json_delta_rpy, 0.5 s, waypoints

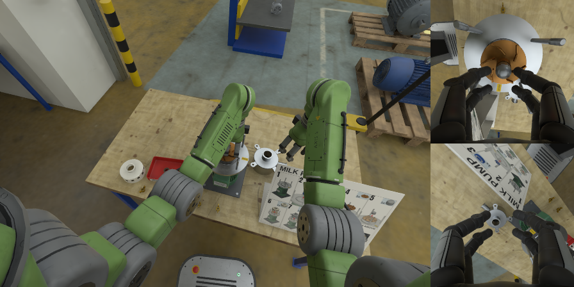R 498 -229 1064, 0 0 -100, -56 83 0, 36, tips 18 -26 147, 18 26 147, -18 26 147, -18 -26 146. L 534 -18 1003, 0 0 -100, 100 -7 0, 36, tips 18 26 146, 18 -26 146, -18 -26 146, -18 26 146. Base. Head 6 56. Camera 105 6 1658, 56 5 -83, 10 -100 0

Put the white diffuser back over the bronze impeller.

{"right": {"position": {"x": -0.1, "y": 0.1, "z": 0.1}, "thumb": {"thumb_x": 0.0, "thumb_y": -0.2, "thumb_z": 0.0}, "index": {"index_x": 0.0, "index_y": 0.1, "index_z": -0.1}, "middle": {"middle_x": 0.0, "middle_y": 0.1, "middle_z": -0.1}, "ring": {"ring_x": 0.0, "ring_y": 0.7, "ring_z": -0.4}}, "left": {"position": {"x": 17.4, "y": 10.7, "z": 0.6}, "rotation": {"roll": -0.2, "pitch": -0.3, "yaw": 67.8}, "grip": 0.29, "thumb": {"thumb_x": 0.0, "thumb_y": -0.3, "thumb_z": 0.0}, "index": {"index_x": 0.0, "index_y": -0.2, "index_z": -0.2}, "middle": {"middle_x": 0.0, "middle_y": 0.1, "middle_z": 0.1}, "ring": {"ring_x": 0.0, "ring_y": -0.1, "ring_z": 0.1}}, "base": {"forward": -0.1, "left": 0.1, "turn_left": 0.0}}
